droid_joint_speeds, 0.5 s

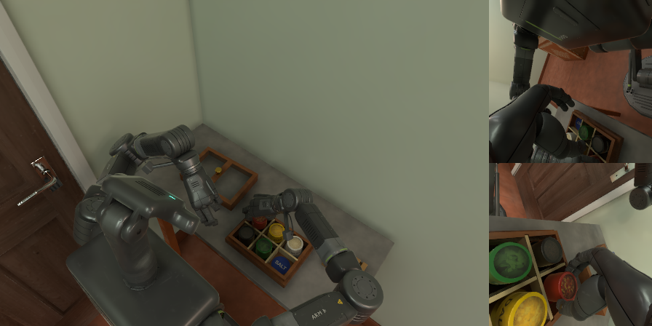R joints 79 24 -87 90 105 -56 -75, 447 40 66, 25 18 -95, -58 82 0, 46, tips 15 15 124, 24 76 125, 6 77 125, -10 42 56, -22 42 51. L joints 68 44 -36 136 110 -88 -39, 275 94 257, 26 -16 -95, 53 85 0, 61, tips 15 -9 124, 24 -84 126, 6 -85 126, -10 -41 66, -21 -39 60. Torso joints 257. Camera -45 -315 1072, 49 42 -76, 66 -75 1

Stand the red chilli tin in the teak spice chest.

[-0.03, -0.01, -0.01, -0.02, -0.02, 0.02, -0.02, 0.67, -0.001, -0.005, 0.001, 0.000, 0.000, 0.000, 0.000, 0.002, 0.000, 0.000, 0.000, 0.000, 0.000, 0.000, 0.000, 0.00, 0.00, 0.00, 0.00, 0.00, 0.00, 0.00, 0.37, 0.000, 0.000, 0.000, 0.000, 0.000, 0.000, 0.000, 0.000, 0.000, 0.000, 0.000, 0.000, 0.000, 0.000, 0.000, 0.000]
